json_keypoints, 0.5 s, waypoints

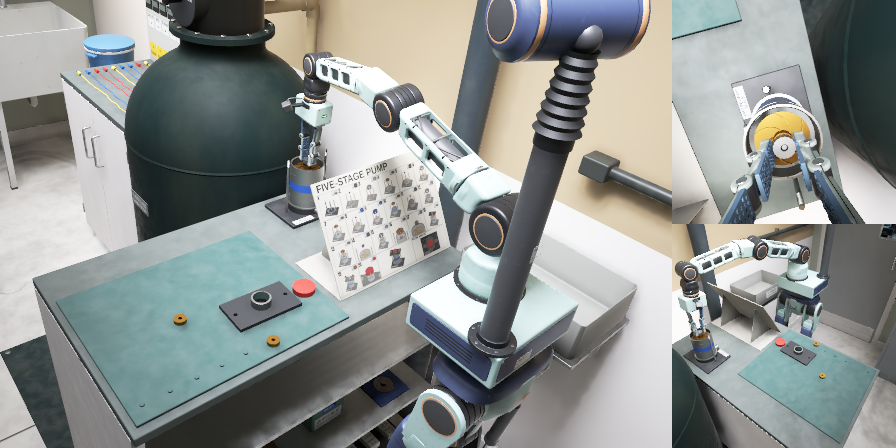R 744 -78 185, 8 -1 -100, 100 0 8, 27. Base. Camera -464 911 974, 61 -57 -55, -64 -76 8
{"arm": {"points": [734.3, -77.7, 304.7, 720.7, -78.4, 183.2, 767.0, -78.6, 186.9]}, "base": [0.0, 0.0, 0.000]}

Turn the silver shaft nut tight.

{"arm": {"points": [734.1, -78.4, 303.7, 734.6, -60.9, 183.2, 752.0, -97.6, 184.8]}, "base": [-0.1, 0.2, 0.000]}
